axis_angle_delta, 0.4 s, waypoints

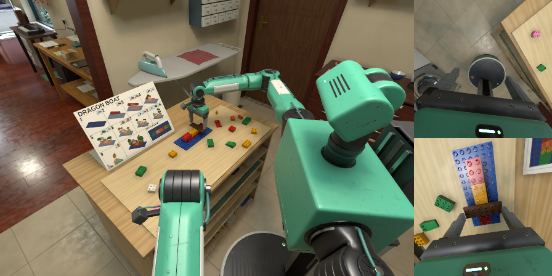R 478 -537 82, 0 0 -100, 83 -56 0, 87. L 412 176 253, 0 0 -100, 10 -99 0, 110. Base. Camera 354 414 792, 6 -76 -65, -99 -10 3

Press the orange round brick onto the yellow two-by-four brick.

right position: -5.8 -4.9 1.1; rotation: 0.01 0.01 -1.00 7.0; gripper: 5.0
left position: -0.1 0.0 0.0; rotation: -1.00 0.01 0.06 0.1
